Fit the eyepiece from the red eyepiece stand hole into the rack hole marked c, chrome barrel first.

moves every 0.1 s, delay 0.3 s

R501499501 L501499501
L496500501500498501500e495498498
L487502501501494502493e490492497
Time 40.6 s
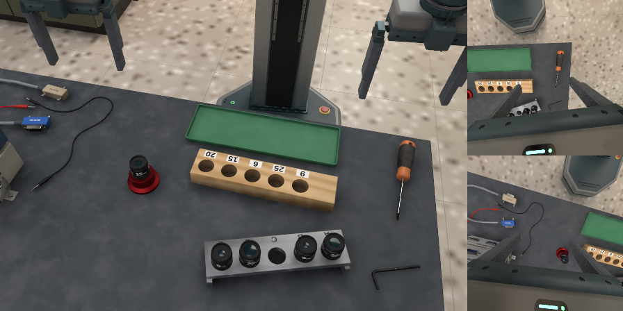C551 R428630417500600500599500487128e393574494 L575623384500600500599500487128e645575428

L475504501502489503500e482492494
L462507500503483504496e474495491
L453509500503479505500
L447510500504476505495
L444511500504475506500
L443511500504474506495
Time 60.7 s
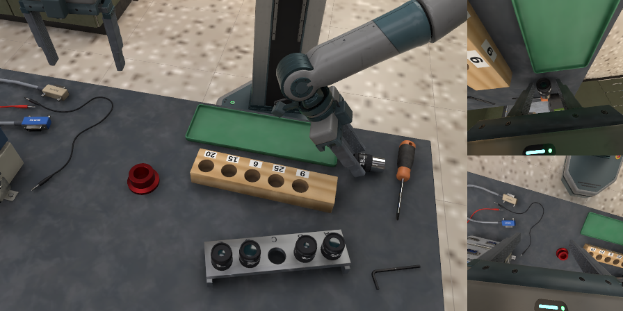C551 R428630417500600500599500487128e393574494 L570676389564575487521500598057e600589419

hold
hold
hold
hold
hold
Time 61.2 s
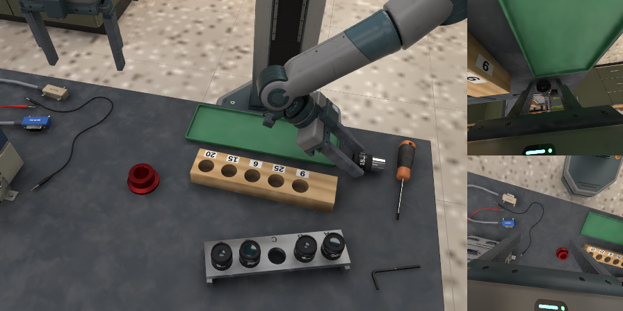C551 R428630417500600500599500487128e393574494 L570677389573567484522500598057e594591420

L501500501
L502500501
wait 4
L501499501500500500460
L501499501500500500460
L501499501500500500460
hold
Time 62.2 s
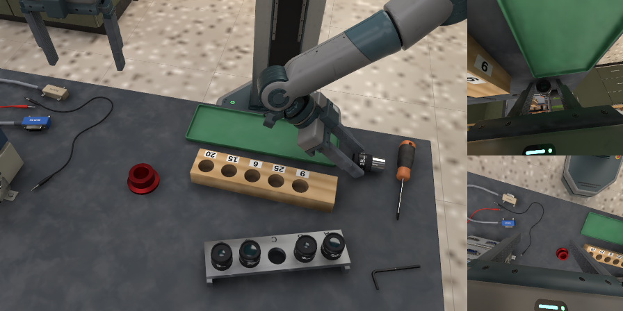C551 R428630417500600500599500487128e393574494 L571677389573567484522500598055e594591420

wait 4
L500491500e497491501
L499482498499499501500e494482501
L495473494499498506500e500468502
L491469490499496513500e510465502
L486464486499495519500
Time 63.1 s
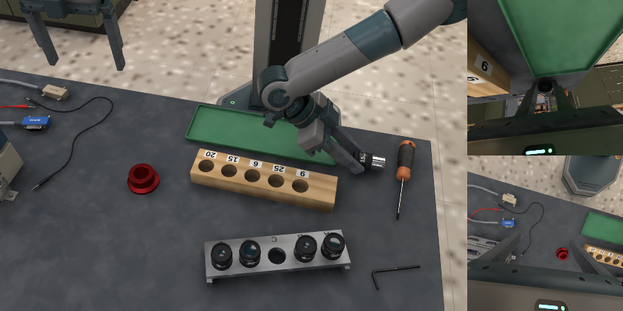C551 R428631417500600500599500487128e393574494 L570675389572567484522500598037e594589420

L483461482498494522500
L479459477498494524500
L477459474498494524500
L474462470498494524500
L473468468497494524500
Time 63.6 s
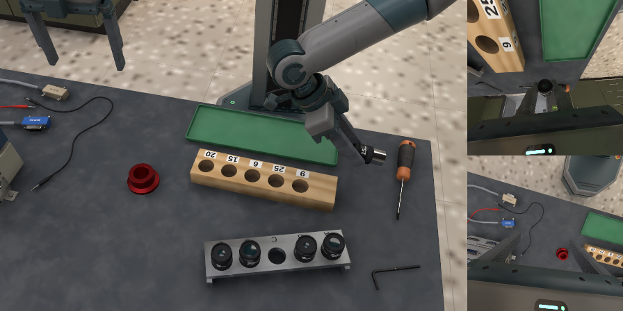C551 R428630417500600500599500487128e393575494 L565662383556582488515505599037e601575421

L474475469497494525500
L476483472497494525500
L476488473497494525500e518513499
L476491473498494525500
L474492470498494525500
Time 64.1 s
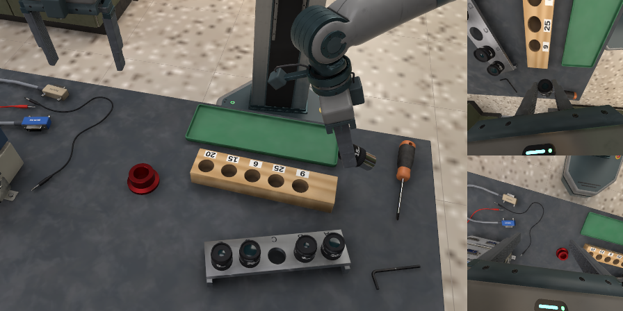C551 R428630417500600500599500487128e393575494 L554650371527596490504510599037e608572421

L473494468498494525500
L472494466497494525500
L471495466497494525500
L472494465497493525500
L471494465497493525500
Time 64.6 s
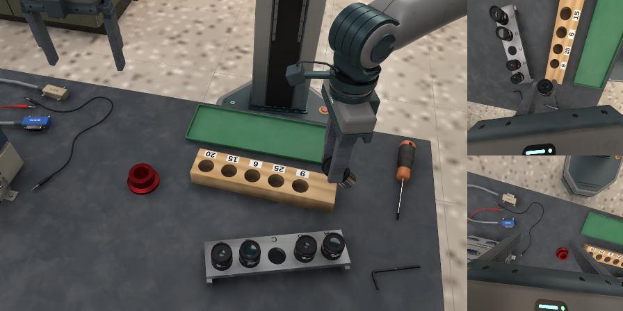C551 R428630417500600500599500487128e393575494 L542647360495599490492510599037e613578420

L471494464497493525500
L471494465497494524500
L472493465497494524500
L473493467497494524500
L477494473497494524500
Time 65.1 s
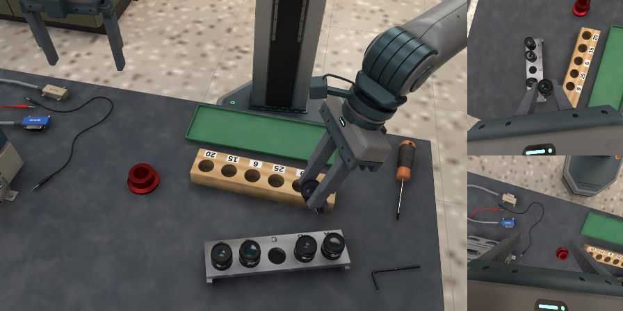C551 R428630417500600500599500487128e393575494 L530645346464592486480507598037e612586419

L482495480498494522500
L487500484498496516500
L489503486499497511500
L491509489
L493513492499499503500
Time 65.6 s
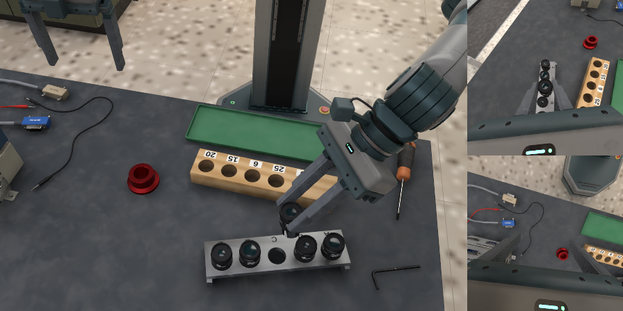C551 R428630417500600500599500487128e393575494 L521644335438576480471501596037e610596419

L496512496499499502500
hold
hold
hold
hold
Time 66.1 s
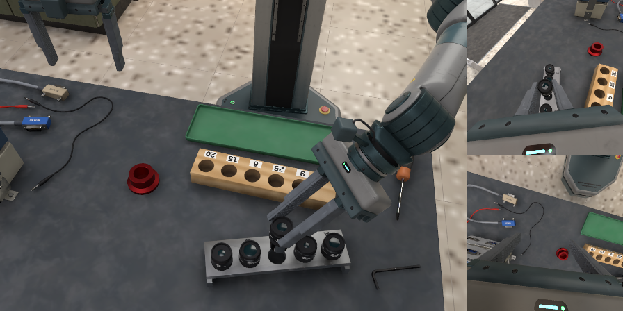C551 R428631417500600500599500487128e393575494 L518648331435573479470500595037e606600419

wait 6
L502497503
hold
hold
hold
hold
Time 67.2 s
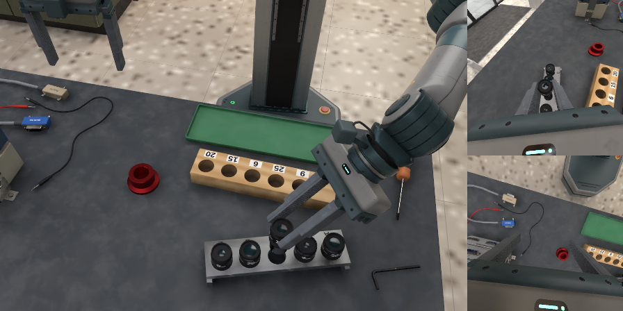C551 R428630417500600500599500487128e393575494 L518648332435573479470500595037e606600419

L501507502501500500500
L501517502
L501525502
L501527502
L501522502
L501517502
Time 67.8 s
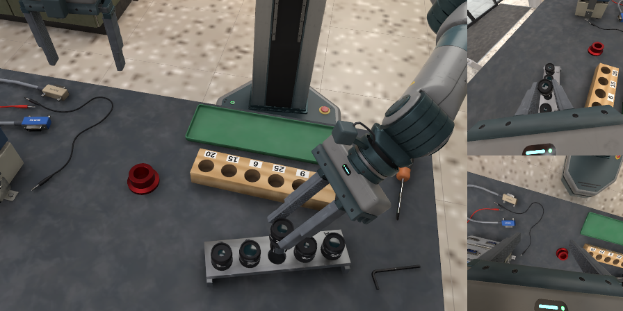C551 R428630417500600500599500487128e393575494 L518651332435574480470500595037e605602420

L501512502
L501509502
L501506502
hold
hold
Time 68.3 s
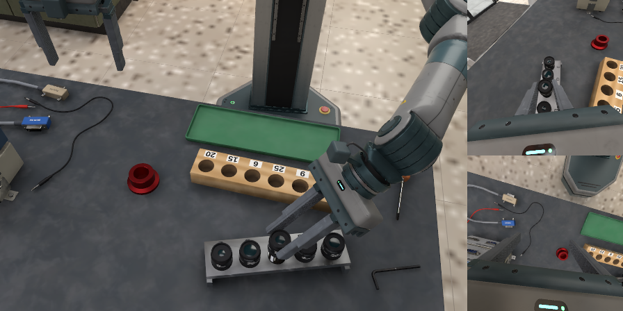C551 R428630417500600500599500487128e393575494 L518659332435574480470499595037e604606420

hold
hold
L501504502
L501510502
L501515502
L501515502
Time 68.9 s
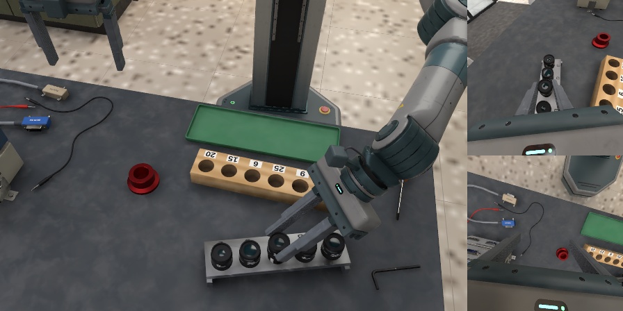C551 R428630417500600500599500487128e393575494 L518661332435574480470500595037e604607420

hold
L502504502
hold
hold
L502501502500500499510
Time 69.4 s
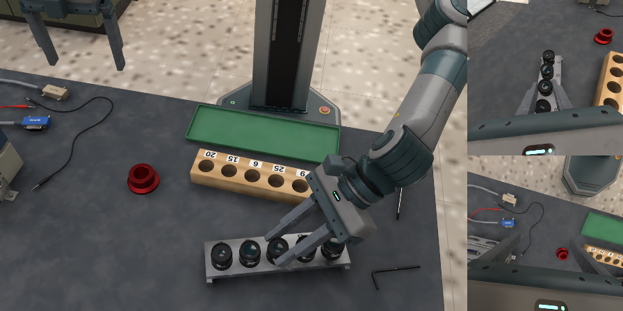C551 R428630417500600500599500487128e393575494 L518666332435573480470500595037e603610421

hold
hold
L501498502
L501497502
L501490502
L501482502500500500504
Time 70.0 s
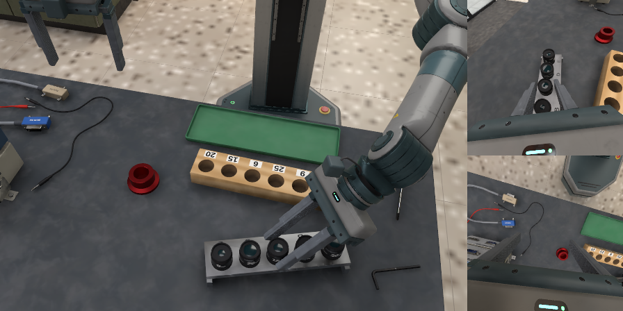C551 R428630417500600500599500487128e393575494 L518667332436574480470500595047e603610421

L501471502
L502462503500500501524
L504453509
L506449516500500500518
L509449524
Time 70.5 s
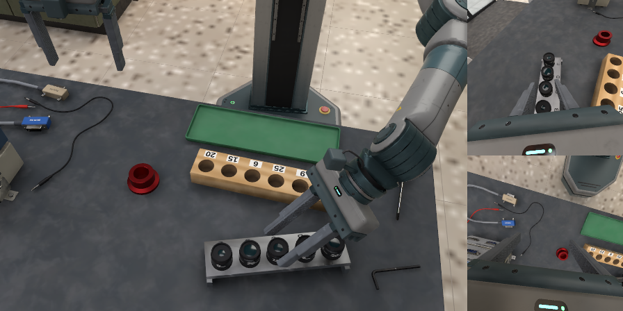C551 R428630417500600500599500487128e393575494 L518660332436574480470500595074e604606420

L511454528500500500508
L511463526
L509473521
L506484513
L503492507
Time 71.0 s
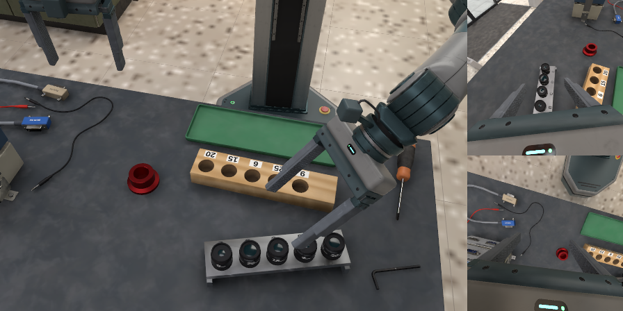C551 R428630417500600500599500487128e393575494 L521641339436574479469500595101e619597420

hold
hold
hold
hold
hold
